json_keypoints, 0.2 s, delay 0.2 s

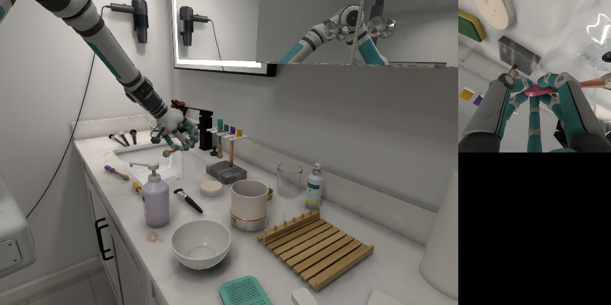R 685 172 132, 60 -22 -77, 54 82 18, 15, tips 0 -21 146, 22 -9 145, 7 14 144, -6 8 146, -19 -6 144. Base. Camera 136 -527 415, 69 64 -34, 68 -73 2
{"arm": {"points": [613.0, 199.2, 223.5, 675.9, 157.9, 128.4, 694.8, 186.9, 134.8], "thumb": [0.0, -20.6, 145.5], "index": [22.5, -8.6, 145.3], "middle": [7.2, 14.3, 143.9], "ring": [-6.1, 8.2, 146.0], "little": [-19.1, -5.7, 144.4]}, "base": [0.0, 0.0, 0.000]}

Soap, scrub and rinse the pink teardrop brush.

{"arm": {"points": [681.2, 262.9, 173.2, 761.4, 232.7, 88.5, 771.5, 249.7, 94.6], "thumb": [-2.0, -5.6, 137.5], "index": [6.6, 6.4, 134.5], "middle": [11.3, -1.6, 138.0], "ring": [-0.2, -12.7, 133.0], "little": [-2.3, -4.8, 135.6]}}
